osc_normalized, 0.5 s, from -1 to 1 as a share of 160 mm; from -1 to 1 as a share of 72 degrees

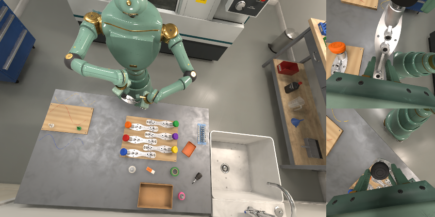R 464 -26 226, -2 0 -100, -82 58 1, 59. L 475 58 118, -7 -58 -81, -99 12 0, 27. Base. Camera 887 110 1151, -35 12 -93, -3 99 14

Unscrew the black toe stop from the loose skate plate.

[0.004, -0.011, 0.008, 0.000, 0.000, 0.000, -0.07, 0.000, 0.000, 0.000, 0.000, 0.000, 0.000, 0.99, 0.000, 0.000, 0.000]
